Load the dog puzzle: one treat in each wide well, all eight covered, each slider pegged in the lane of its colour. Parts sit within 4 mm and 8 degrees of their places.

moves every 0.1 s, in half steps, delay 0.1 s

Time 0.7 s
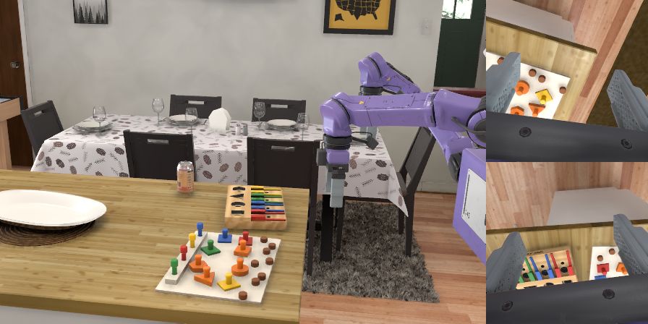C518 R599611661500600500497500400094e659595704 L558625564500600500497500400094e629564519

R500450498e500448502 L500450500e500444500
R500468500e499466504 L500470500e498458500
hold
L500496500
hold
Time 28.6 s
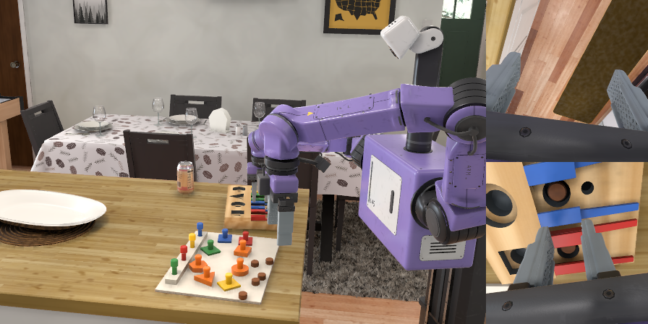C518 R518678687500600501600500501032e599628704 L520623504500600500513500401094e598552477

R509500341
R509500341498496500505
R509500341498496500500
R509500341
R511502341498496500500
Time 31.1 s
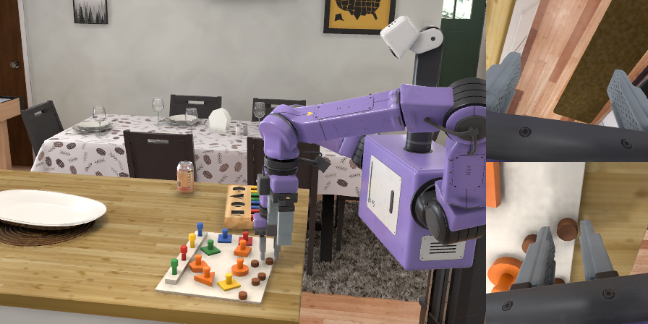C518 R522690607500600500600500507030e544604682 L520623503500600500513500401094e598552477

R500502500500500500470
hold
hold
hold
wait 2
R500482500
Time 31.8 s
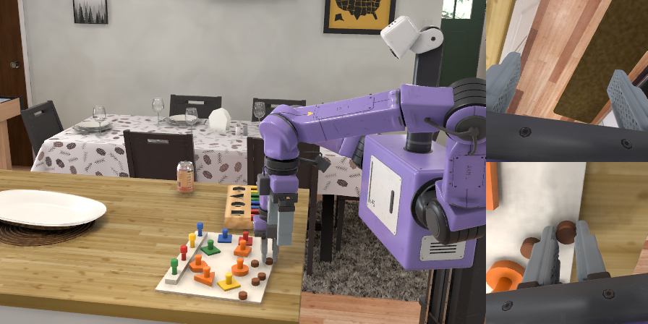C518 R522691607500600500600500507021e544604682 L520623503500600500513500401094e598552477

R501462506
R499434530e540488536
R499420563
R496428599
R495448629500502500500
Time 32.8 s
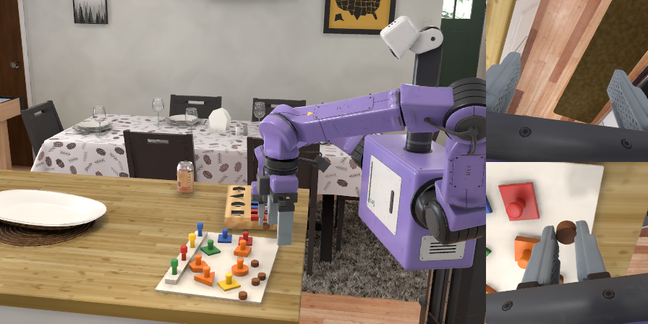C518 R520676640500600499600500506021e574613702 L520623504500600500513500401094e598553477

R495502662502504498500e606562511
R495504662
R495502662502504498500
R494502664
R496502664502504500500
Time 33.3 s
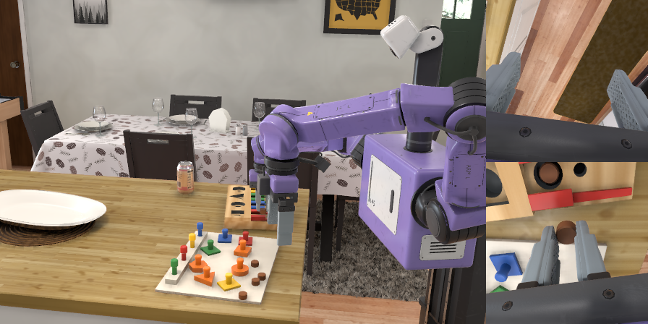C518 R519676671500600499600500503021e595626705 L520623504500600500513500401094e598552477

R496502664
R494502664502504500500
R495500662
R495500662
R495500662502504500500e482504501
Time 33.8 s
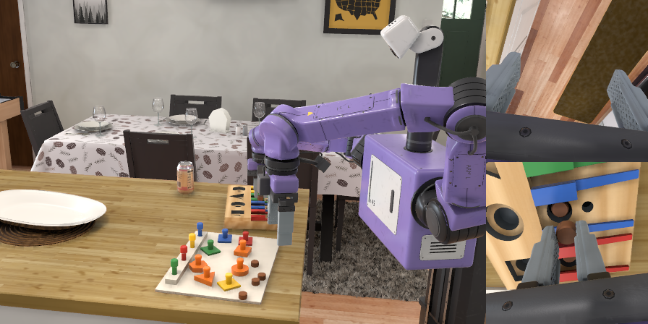C518 R518676702500600499600500501021e601630704 L520623504500600500513500401094e598552477

R495502662
R493504659
R495508652
R495512625502502500500
R497514593
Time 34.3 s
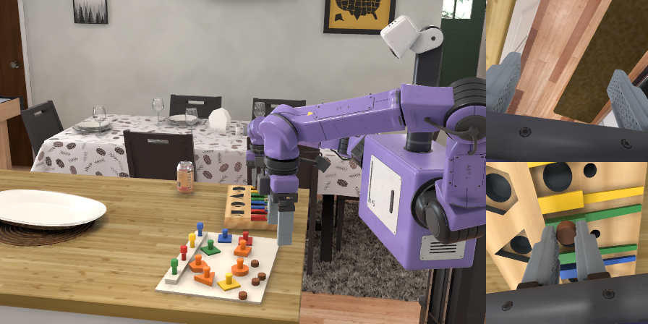C518 R517677732500600498600500500021e596629704 L520623504500600500513500401094e598552477

R498512557504502501500
hold
hold
hold
hold
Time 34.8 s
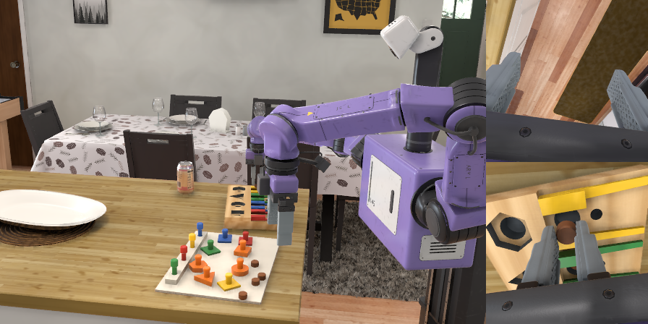C518 R516679741500600500600500499021e592626704 L520623503500600500513500401094e598552477

R500510502500500500507
R502520502
R502532502
R502536500
R500538500
R500534500
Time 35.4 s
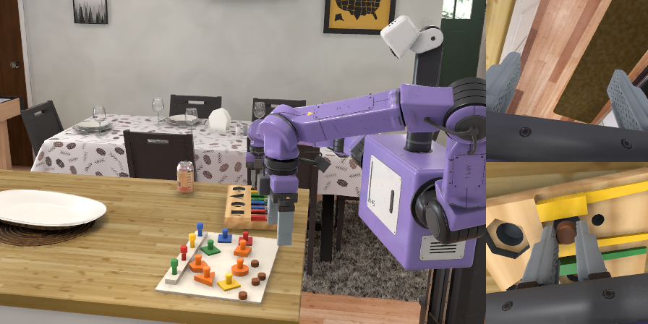C518 R517683742500600500600500499022e592626704 L520623503500600500513500401094e598552477

R500524500
hold
hold
hold
hold
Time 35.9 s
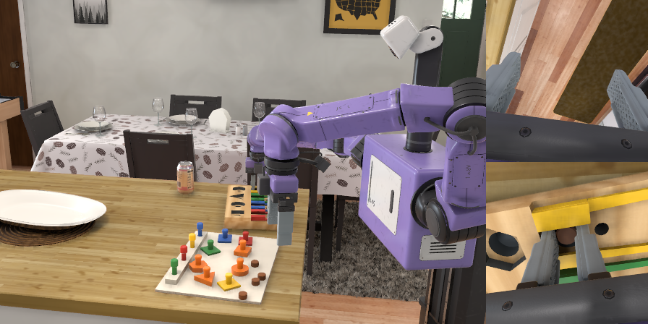C518 R517688742500600500600500499022e592626704 L520623504500600500513500401094e598552477

R500500500500500500510
R500500500500500500506
hold
hold
hold
hold
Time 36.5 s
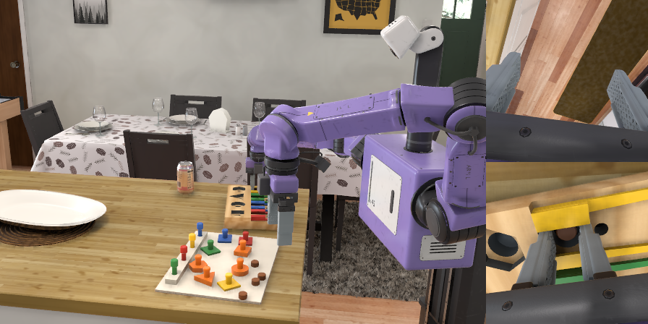C518 R517688742500600500600500499028e592626704 L520623504500600500513500401094e598552477

hold
R500484500
R501468496
R499454484
R498450465
R497456428
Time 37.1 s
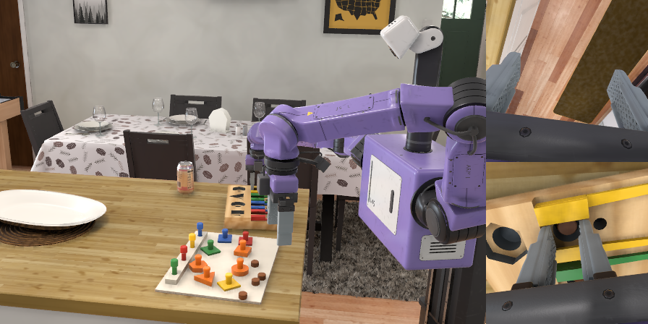C518 R517684741500600500600500499028e592626704 L520623504500600500513500401094e598552477

R497466394
R496480365e531518498
R497490351e527516497
R496496345e521510498
R496498343498500498503e508502499
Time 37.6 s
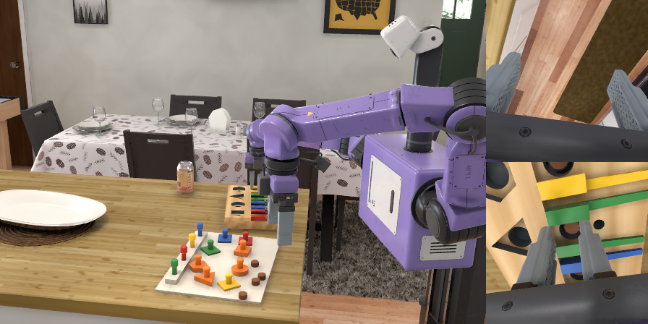C518 R516678722500600501600500499028e598629704 L520623503500600500513500401094e598552477

R497500341
R497500341
R497502341498500500500
R497502341498500500504
R495502340
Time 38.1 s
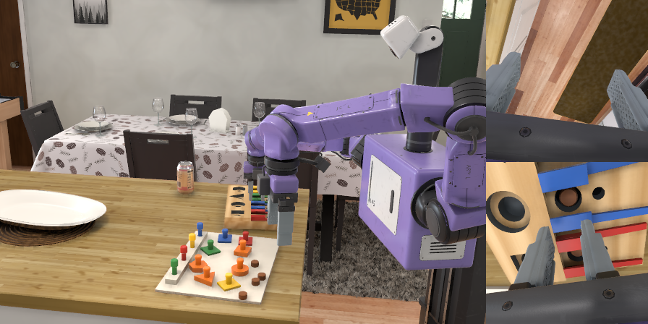C518 R514678689500600501600500499035e596627704 L520623503500600500513500401094e598552477

R495500340
R497500339
R497500339498500500504
R497502339
R497502341
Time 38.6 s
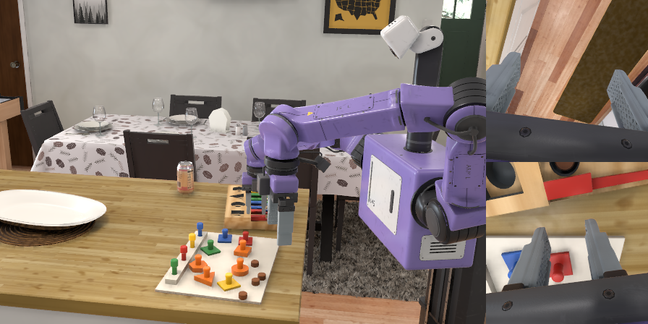C518 R513678662500600501600500498039e585620704 L520623504500600500513500401094e598552477

R497502341
R497502341498500500503
R497502341
R497504341
R496510345e383450405
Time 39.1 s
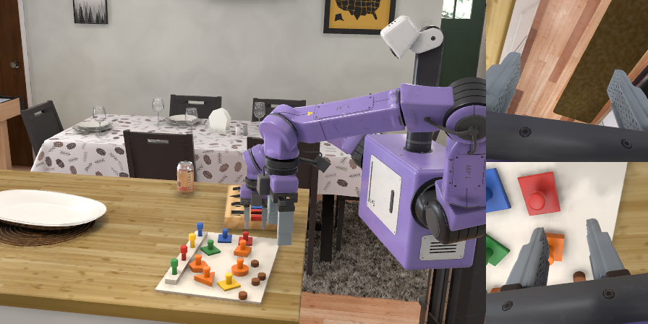C518 R512678631500600501600500498042e562605696 L520623504500600500513500401094e598552477

R497516353496500499504
R497526382
R499530416
R500526453
R500516478
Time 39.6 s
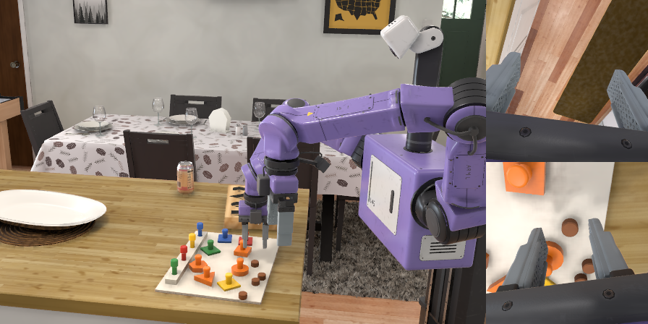C518 R511682605501600501600499499046e541598677 L520623503500600500513500401094e598552477

hold
hold
hold
hold
R500516500500500500488
R502534500500500500485
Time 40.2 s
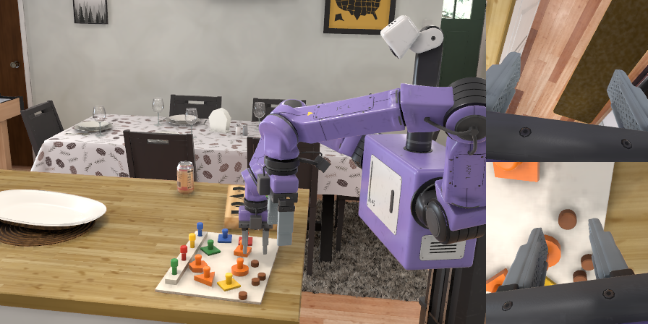C518 R511683603500600500600500499046e541598676 L520623503500600500513500401094e598552477

R502546500
R500546502
R500534500
hold
hold
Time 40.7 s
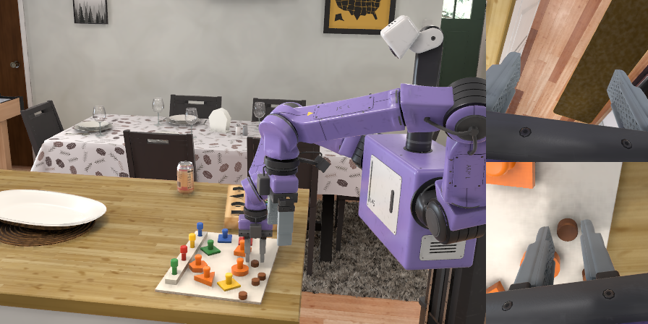C518 R511690603501600500600499499031e539601675 L520623503500600500513500401094e598552477

R500502500500500502469
hold
hold
hold
hold
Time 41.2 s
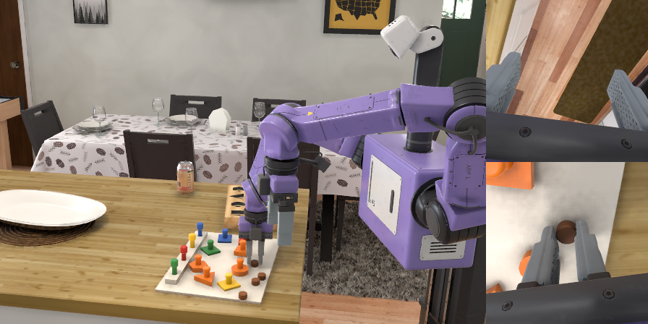C518 R511691603500600500600500499022e539601675 L520623503500600500513500401094e598552477

hold
R500484502
R499464506e511488508
R498436524e529482530
R493418550e548482549
R486422585e567490567
R481438614e581510580
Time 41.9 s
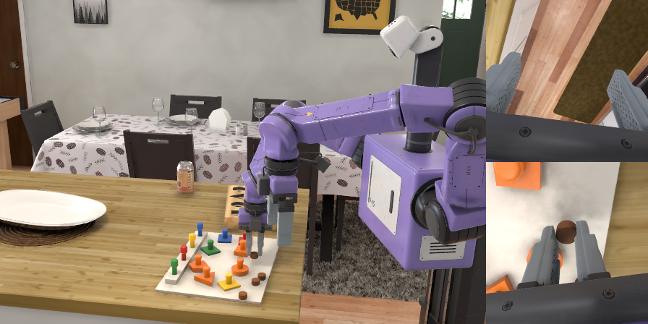C518 R511683606499600499600501499022e542599679 L520623503500600500513500401094e598552477

R477464636e590526584
R475480646502500498500e593540580
R475494650
R475498650
R474500652
